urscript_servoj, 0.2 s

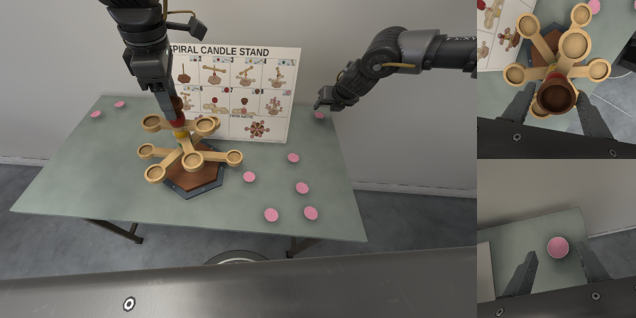R joints 107 43 -122 96 -54 -16 -31, 654 -362 809, 49 -7 -87, -14 -99 0, 55. L joints 141 14 -121 110 -57 40 -81, 459 122 1004, 0 0 -100, -100 -9 0, 59. Torso joints 584. Base. Head -4 55. Camera 122 -5 1269, 57 -3 -82, -6 -100 0
servoj([1.8661, 0.7448, -2.1222, 1.6734, -0.9387, -0.2718, -0.5368]) # right
rq_move(127) # right
servoj([2.4544, 0.2523, -2.1138, 1.9273, -0.9972, 0.6992, -1.4117]) # left
rq_move(119) # left
set_torso([0.584])
set_base([0.000, 0.000, 0.0000])
set_head([-0.0614, 0.9669])

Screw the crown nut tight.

servoj([2.4190, 0.2666, -2.0546, 1.9204, -1.0681, 0.6854, -0.9302]) # left
set_base([0.000, 0.000, 0.0003])
set_head([-0.0584, 0.9657])
